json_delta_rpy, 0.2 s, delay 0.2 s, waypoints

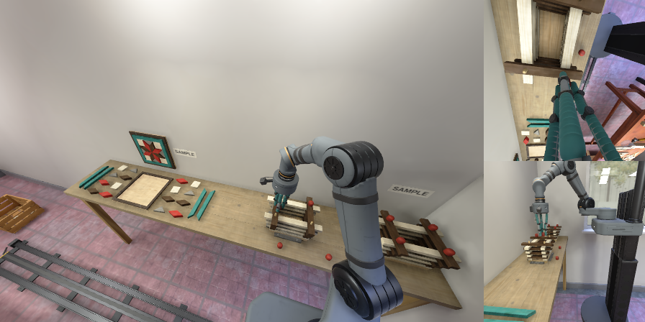R 508 146 214, -2 0 -100, -61 -79 1, 24. Base. Camera 22 192 867, 74 21 -64, 27 -96 0

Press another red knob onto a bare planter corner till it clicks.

{"arm": {"position": {"x": 83.6, "y": -4.8, "z": -6.6}, "rotation": {"roll": 0.2, "pitch": -0.9, "yaw": 0.8}, "grip": 0.00}, "base": {"forward": 0.0, "left": -0.1, "turn_left": 0.0}}
